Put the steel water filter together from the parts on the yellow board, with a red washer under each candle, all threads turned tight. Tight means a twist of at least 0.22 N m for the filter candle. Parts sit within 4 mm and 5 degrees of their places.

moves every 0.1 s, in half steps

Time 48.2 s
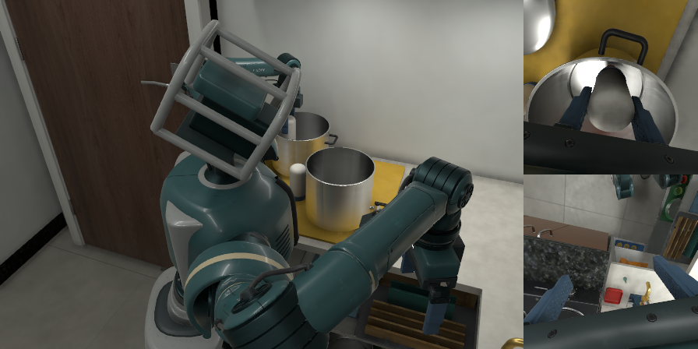C535 R554652379500600500495500600110e500604328 L513704603499600500536500593051e449637566

L500528500500500500500
L500508500
hold
hold
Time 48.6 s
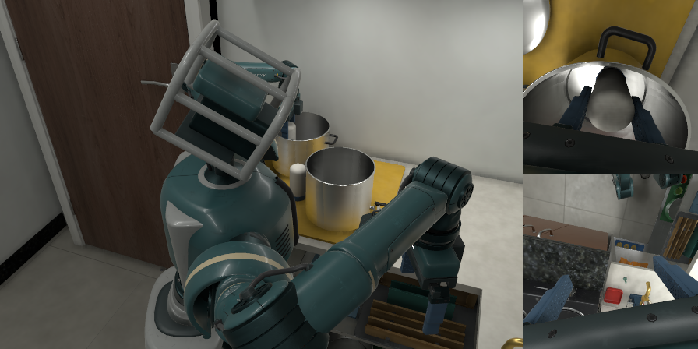C535 R554652379500600500495500600110e500604328 L513708603499600500536500593051e450638566

L500506500
L501516502
L501522502
L500520500
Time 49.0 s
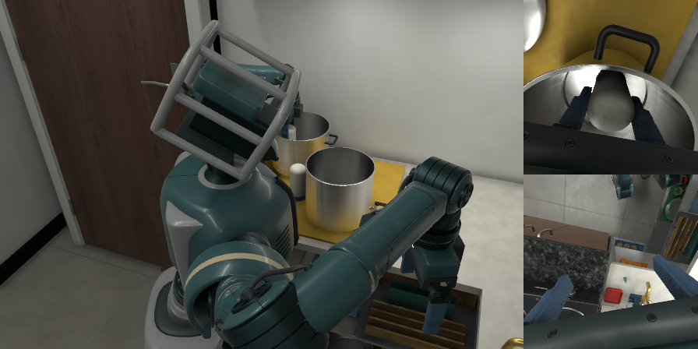C535 R554652379500600500495500600110e500604328 L513712603499600500536500593051e450638567

L499518498
L500516500
L500510500
hold
hold
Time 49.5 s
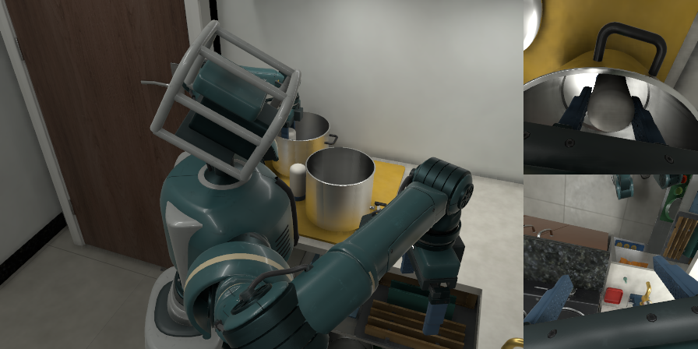C535 R554652379500600500495500600110e500604328 L513714603499600500536500593051e451639567

L498504501500530500500
L498504501500564500500
L498504501500586500500e496512501
L500504500500598500500
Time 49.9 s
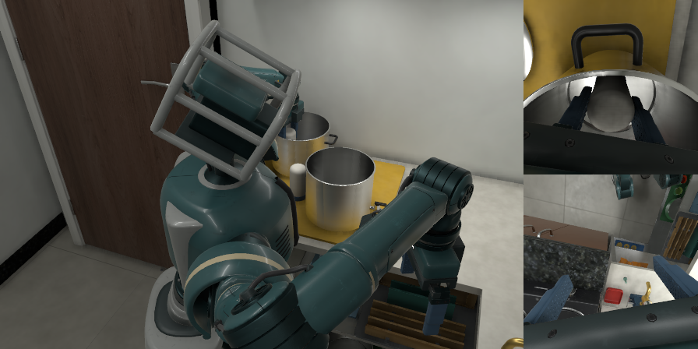C535 R554652379500600500495500600110e500604328 L513714603500600500569500572051e451639567

L501504502500606500500
L501504502498608501500
L499504503498608501500e496514501
L500504500498608501500
